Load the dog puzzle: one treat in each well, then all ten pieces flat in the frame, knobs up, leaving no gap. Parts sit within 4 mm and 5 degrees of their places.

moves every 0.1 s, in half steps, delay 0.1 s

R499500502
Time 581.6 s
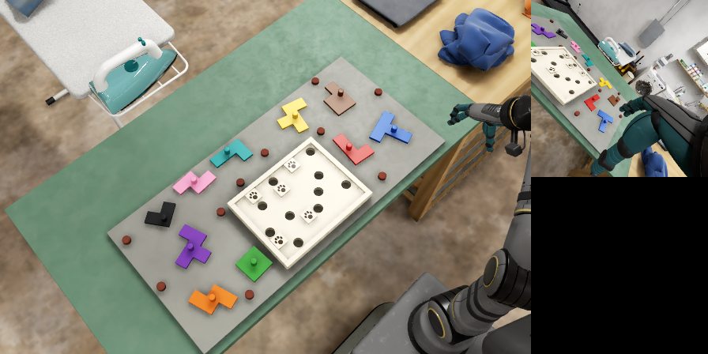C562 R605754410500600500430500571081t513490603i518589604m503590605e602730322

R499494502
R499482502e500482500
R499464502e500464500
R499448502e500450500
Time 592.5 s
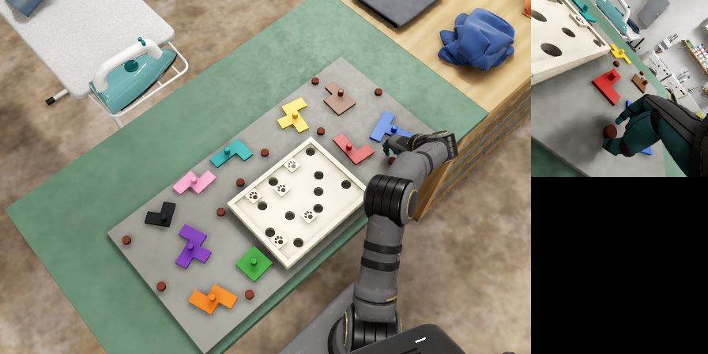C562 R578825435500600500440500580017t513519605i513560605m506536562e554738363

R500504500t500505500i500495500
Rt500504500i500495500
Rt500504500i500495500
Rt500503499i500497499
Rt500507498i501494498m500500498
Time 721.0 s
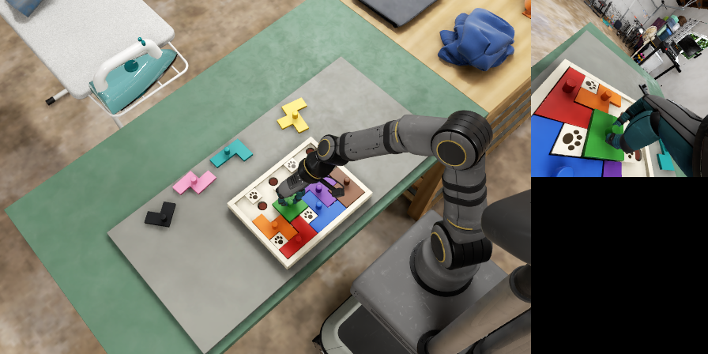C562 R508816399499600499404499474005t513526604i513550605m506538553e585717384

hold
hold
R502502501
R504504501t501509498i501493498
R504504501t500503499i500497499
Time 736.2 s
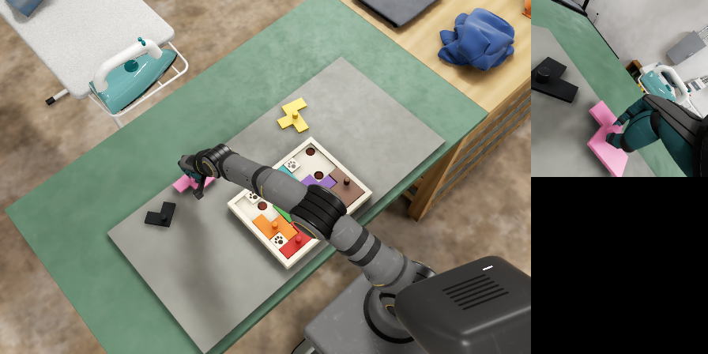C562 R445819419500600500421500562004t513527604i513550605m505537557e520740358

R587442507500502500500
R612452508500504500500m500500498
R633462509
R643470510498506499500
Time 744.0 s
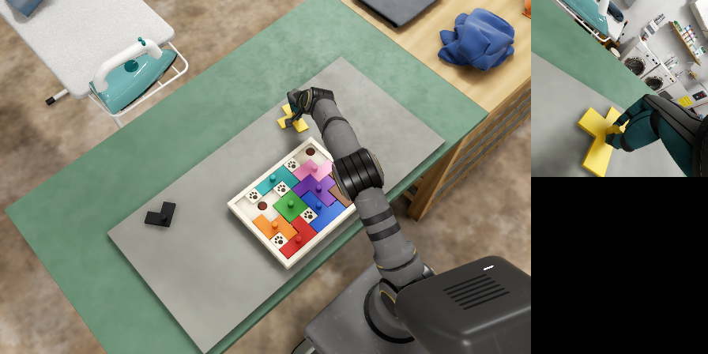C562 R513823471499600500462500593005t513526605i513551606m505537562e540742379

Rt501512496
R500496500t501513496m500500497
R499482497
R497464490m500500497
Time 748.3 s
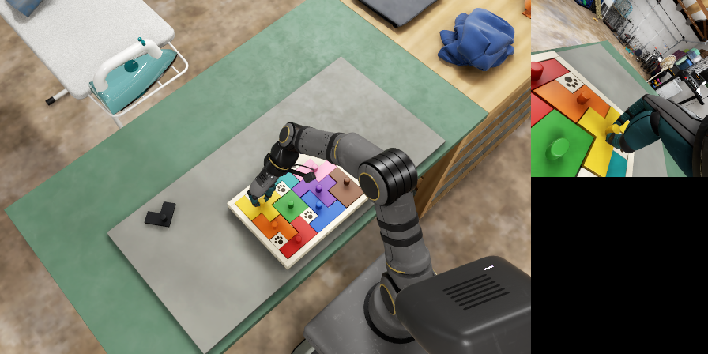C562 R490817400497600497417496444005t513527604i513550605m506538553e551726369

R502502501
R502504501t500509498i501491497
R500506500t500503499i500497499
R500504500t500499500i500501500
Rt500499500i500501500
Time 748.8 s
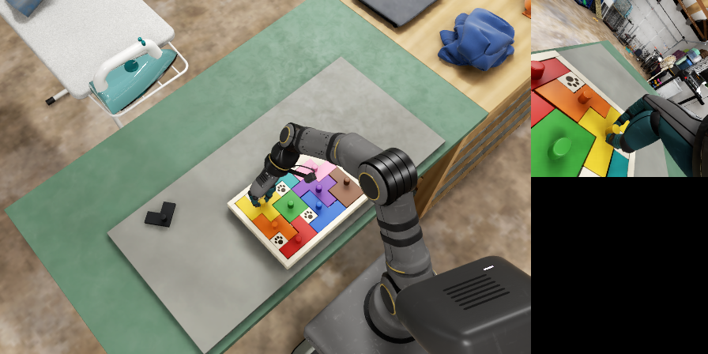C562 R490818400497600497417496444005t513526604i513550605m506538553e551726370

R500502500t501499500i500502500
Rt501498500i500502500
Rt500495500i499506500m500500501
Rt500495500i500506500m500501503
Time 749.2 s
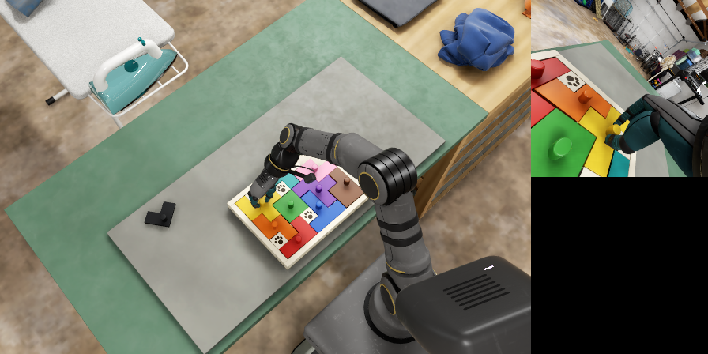C562 R490818400497600497417496444009t513524604i513552605m506538553e551726370

Rt500497500i500504500m500499505
R501496503t500499500m500497505
R501482503t500501500m500499506
R497466501
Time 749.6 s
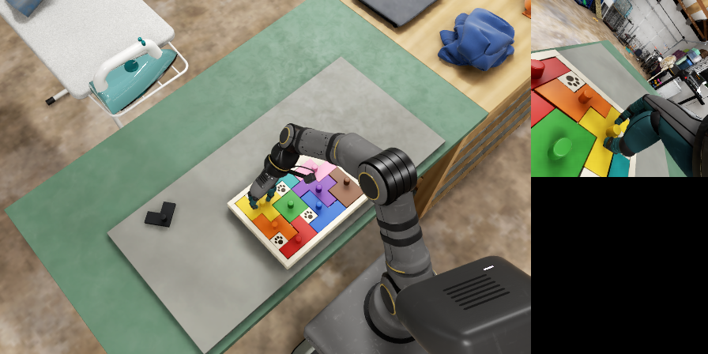C562 R490818400497600497417496444015t513520604i513558605m506537558e551726370

R484460498m500500502
R463462496m499500501
R431476492500506500500
R398488489501510498500
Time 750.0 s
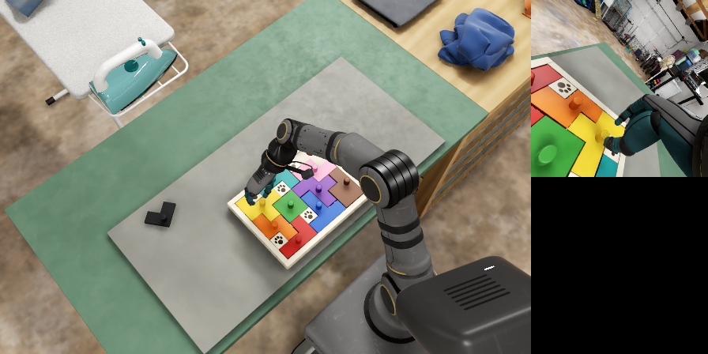C562 R487812399497600498417496444014t513521604i513558605m506536562e551724367

R372500484501514498500
R357506483503516499500
R351510483503516499500
R351510483503516499500
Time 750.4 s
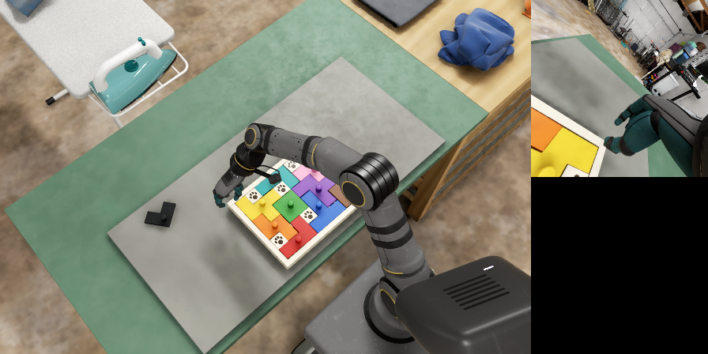C562 R466811397499600498413498450014t513521604i513558605m505536562e541729368

R357510483503516499500
R366512484504516501500
R384514486504514501500
R406516490502510501500
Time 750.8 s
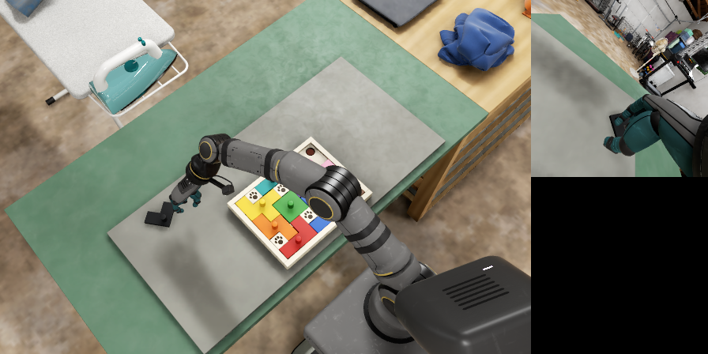C562 R441813394500600499409500458014t513521604i513558605m505536562e526742368

R435518492
R459520496
R480516497
R493512502
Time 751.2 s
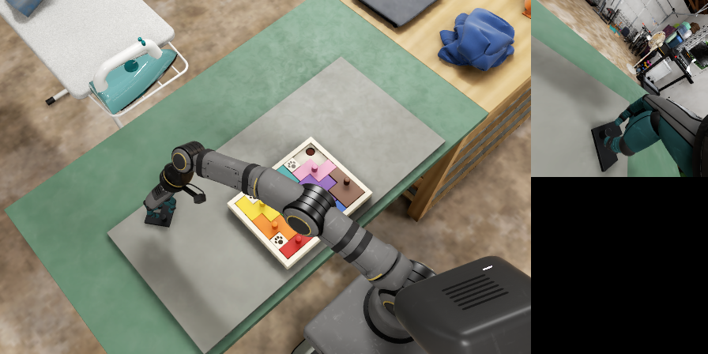C562 R427816392501600500407501462014t513521604i513558605m505536562e516756366

hold
R501502503
hold
R502500501
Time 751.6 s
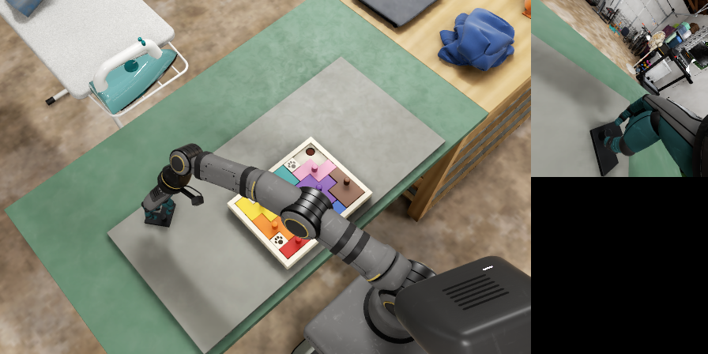C562 R426818392500600500407500462014t513521604i513558605m505536562e516758366

hold
hold
R502510501
R502520501
R502526501
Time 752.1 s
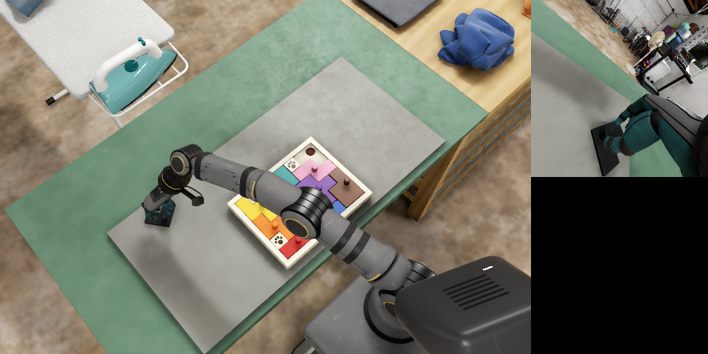C562 R426819392500600500407500462014t513521604i513558605m505536562e516758366

R502522501t500502500i500497500
R502516501t500505500i500494500
hold
Rt500504500i500494500
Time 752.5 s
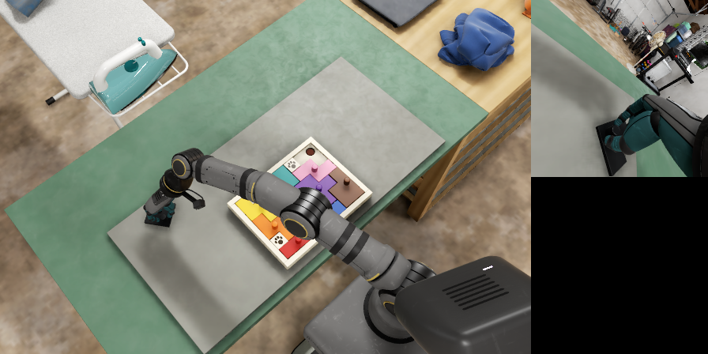C562 R426823392500600500407500462009t513524604i513554606m505536562e515760366

R500500500t500504500i501494500
Rt500504500i500497500
Rt500503499i501495498
R502500501t500508497i501491496m500500498
Rt501512496i502488495m500500497
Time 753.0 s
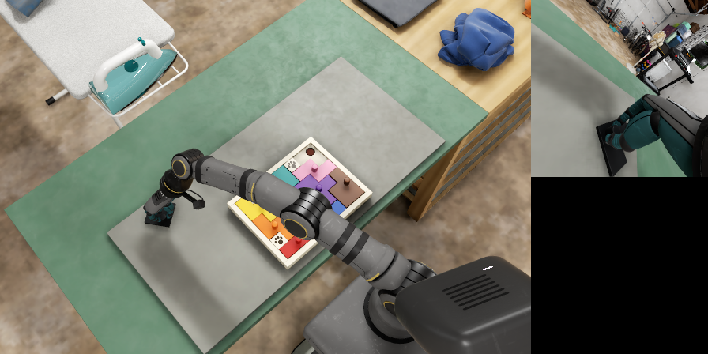C562 R426823392500600500407500462005t513526605i513551606m505536562e515760366

hold
R502496501t501512496m500500497
R506480502
R514460507m501500497
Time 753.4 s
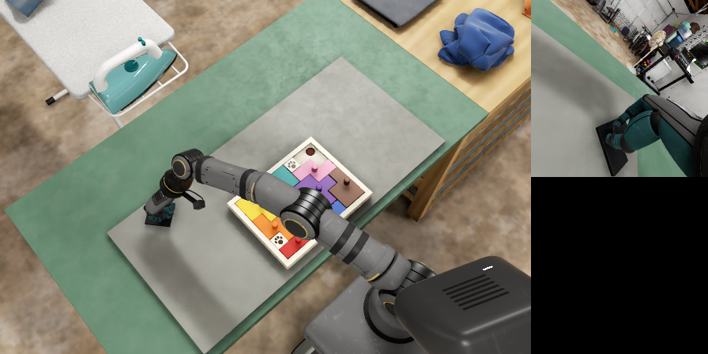C562 R426823392500600500407500462004t513526604i514549605m505537559e515760366

R539442520
R568438535
R602446549m500500498
R625460561
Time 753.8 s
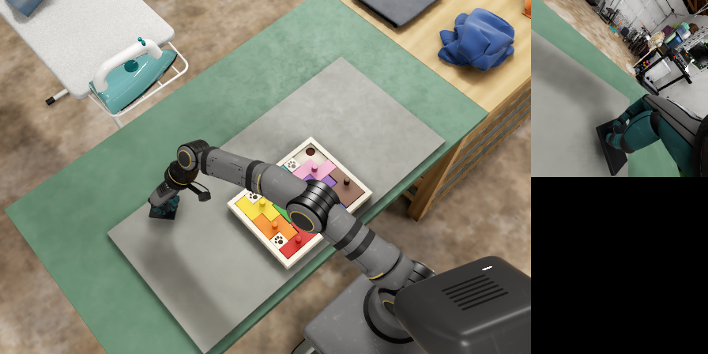C562 R432815395500600500407500462004t513527604i514550605m506537556e520750367

R638472566e579426515
R640480567m500501498
R631484561
R618486557500504500500
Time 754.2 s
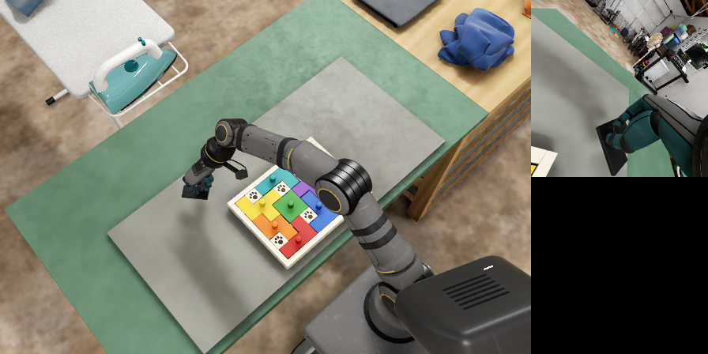C562 R454809406499600500407500463004t513527604i514550605m506537554e534736371

R596488547500526500500
R574490537499550497500
R556492526499570497500
R545494522498580499500
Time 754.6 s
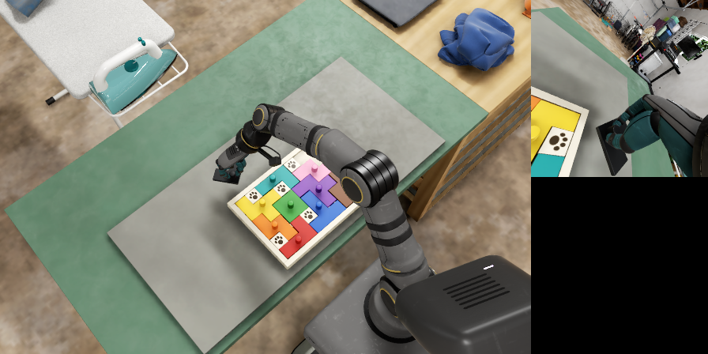C562 R473807415499600500403500476005t513527604i514550605m506538553e544729370

R539494520500584500500
R536494519500586500500
R536494517501586498500
R538494518501584498500
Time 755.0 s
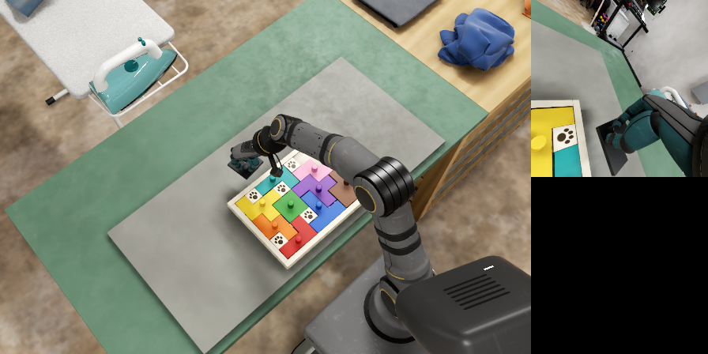C562 R480806419500600500404500527005t513527604i514550605m506538553e548721361

R536494517501584498500t502512497
R536494519500584500500
R534494518502584501500
R536496519503584499500
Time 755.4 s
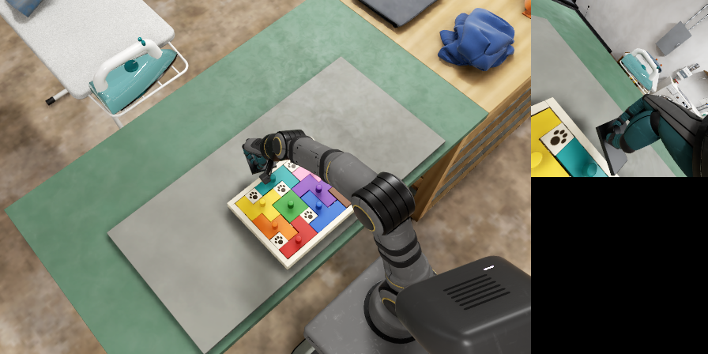C562 R487805422500600499431501572005t513527604i514550605m506538553e545717351

R536494519501584498500e415528423
R535492521501586498500e407542427
R535488521503586497500e408554436
R535488521503586497500
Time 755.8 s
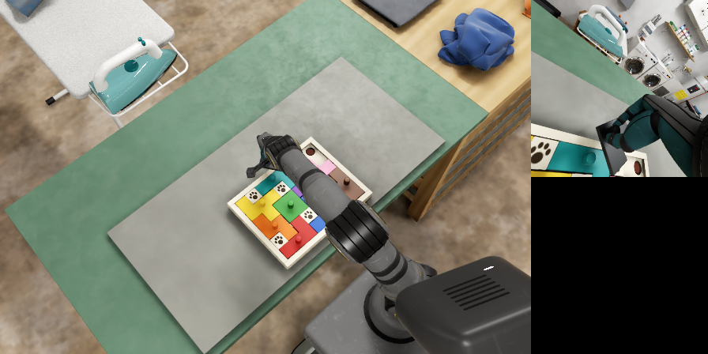C562 R494805425499600498477502597005t513527604i514550605m506538553e533721339

R536490519503586497500
R534494518501586498500
R534496518501584498500
R536496519499584497500
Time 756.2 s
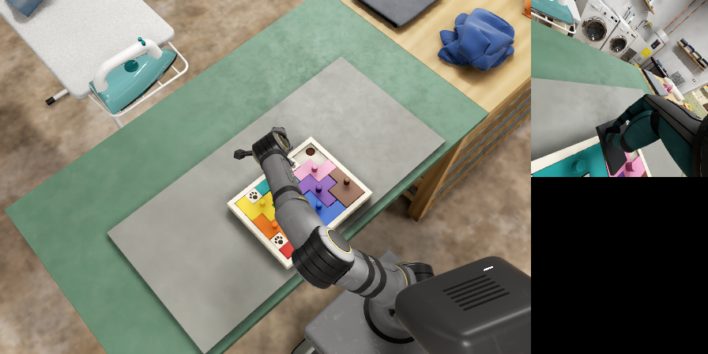C562 R500803429499600500530500595005t513527604i514550605m506538553e519732332

R538496518499584497500
R538496518499586497500
R538496520501586498500
R538498520500584500500
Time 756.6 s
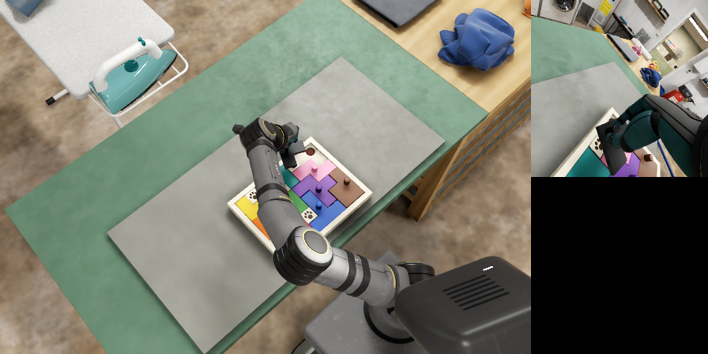C562 R506802432500600500574500567005t513527604i514550605m506538553e512743338

R538500520500584500500
R538502518500584500500
R540506518498584499500
R542512519498582499500
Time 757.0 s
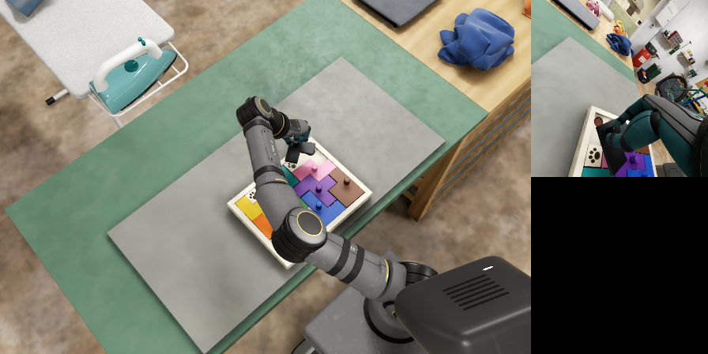C562 R513802435500600500598500520005t513527604i514550605m506538553e511751352

R545528522500566500500
R543544522500548500500
R531548515499526502500
R518542509
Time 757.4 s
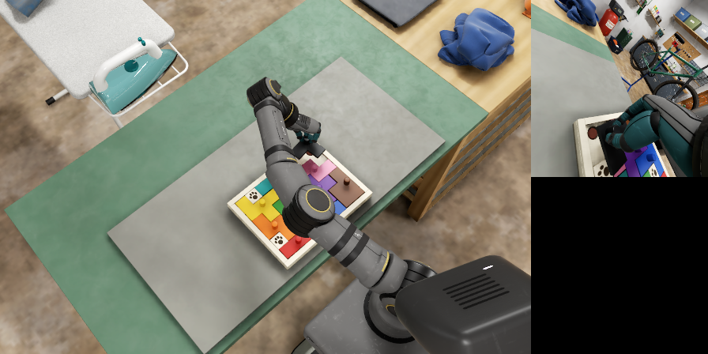C562 R520807439500600500597500477005t513527604i514550605m506538553e517758367

R508528503
R504516501
R500508500t503512496i501490497
R500504500
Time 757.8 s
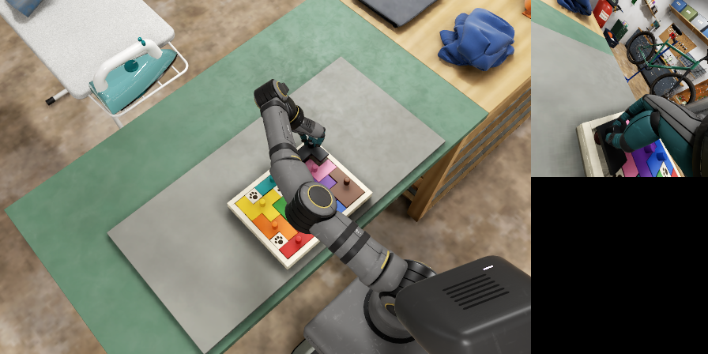C562 R523813440500600499596500472005t513527604i514550605m506538553e518760370

hold
hold
Rt500511497i502488496
hold
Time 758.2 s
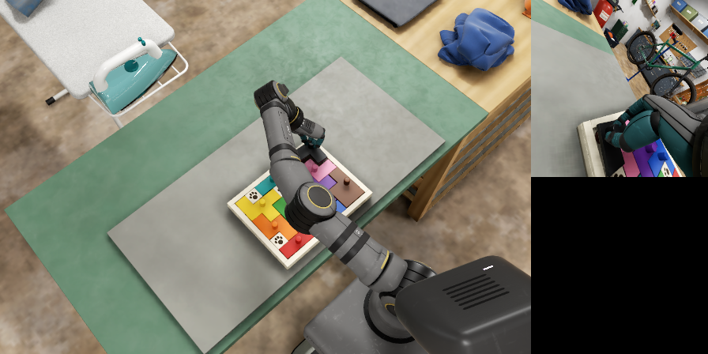C562 R522814440500600500596500472004t515528604i513551606m506538553e517761369

hold
R499504502492492497500
R499506502487486495500
R499508502489486496500
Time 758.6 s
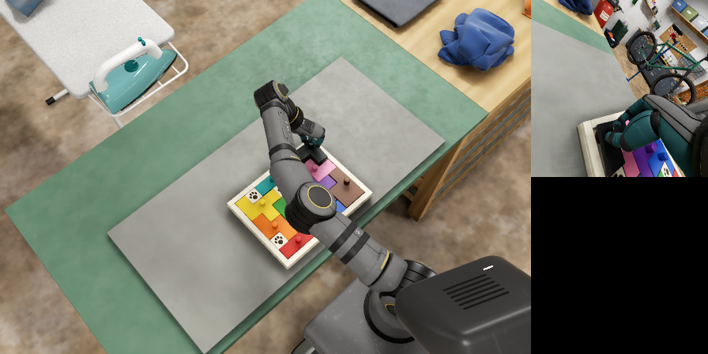C562 R522814440500600498596500474004t515528604i513551606m506538553e518761370

R498508499
R500510500
R500512500
R502510501
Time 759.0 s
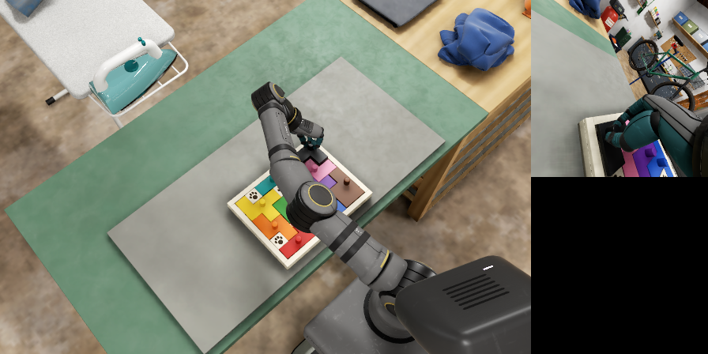C562 R522815440502600494598497480004t515528604i513551606m506538553e518763371

R502508501
hold
Rt499511496
hold
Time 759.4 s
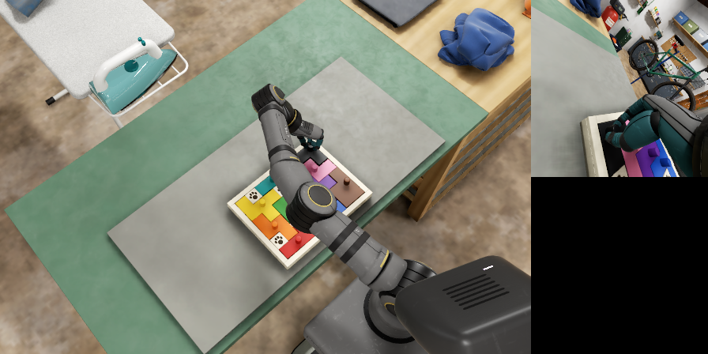C562 R522817440502600494598497480004t515528604i513551606m506538553e518763371

hold
R500500500
R500502500t500508498i502490497
R500504500t500503499i501497499
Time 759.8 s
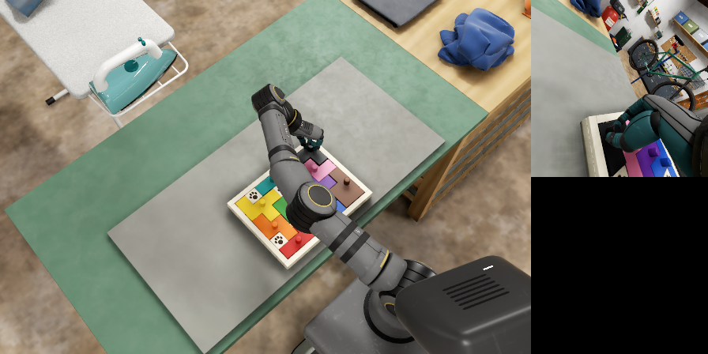C562 R522817440502600494598497480004t514528604i513551606m506538553e518763371

Rt500499500i500501500
Rt500499500
R502502501t500498500i499502500
Rt500498500i500502500
